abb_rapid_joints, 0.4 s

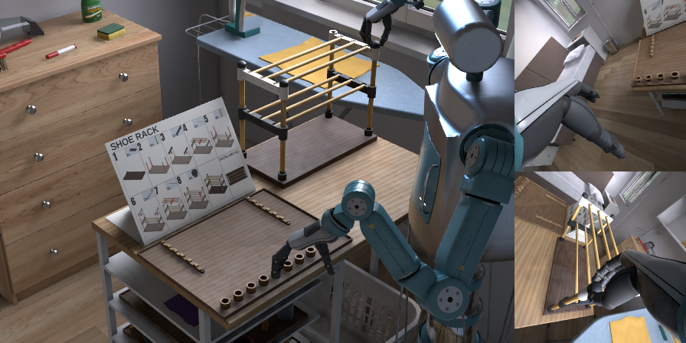R joints 76 127 -74 78 131 -73 -59, 167 -692 354, 0 0 -100, 99 15 0, 18, tips 16 28 125, 24 62 126, 7 62 125. L joints 22 28 3 127 28 -106 15, 444 310 234, 0 0 -100, -100 0 0, 96, tips 15 12 123, 21 -106 124, 4 -106 125. Torso joints 390. Base. Camera 556 1741 1362, -1 -85 -52, -100 1 0
T_ROB_R: MoveAbsJ [76.2,126.5,-73.8,77.7,131.0,-73.3,-59.4], vmax, fine, tool0;
T_ROB_R: g_MoveTo 18.5;
T_ROB_R: Set_thumb [15.6,28.4,124.5];
T_ROB_R: Set_index [24.5,61.6,125.9];
T_ROB_R: Set_middle [6.6,62.1,124.8];
T_ROB_L: MoveAbsJ [22.2,27.8,3.1,127.5,28.4,-105.8,14.8], vmax, fine, tool0;
T_ROB_L: g_MoveTo 96.0;
T_ROB_L: Set_thumb [15.2,12.0,123.1];
T_ROB_L: Set_index [21.2,-105.7,124.2];
T_ROB_L: Set_middle [4.1,-106.2,125.3];
Set_torso [389.7];
Set_base [0.0,0.0,0.0];

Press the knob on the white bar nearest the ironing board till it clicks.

T_ROB_R: MoveAbsJ [76.6,126.5,-74.4,77.9,131.0,-72.9,-59.6], vmax, fine, tool0;
T_ROB_R: g_MoveTo 2.8;
T_ROB_R: Set_thumb [18.6,54.4,115.5];
T_ROB_R: Set_index [21.5,46.6,120.9];
T_ROB_R: Set_middle [5.6,52.1,120.8];
Set_base [-0.1,0.0,0.0];
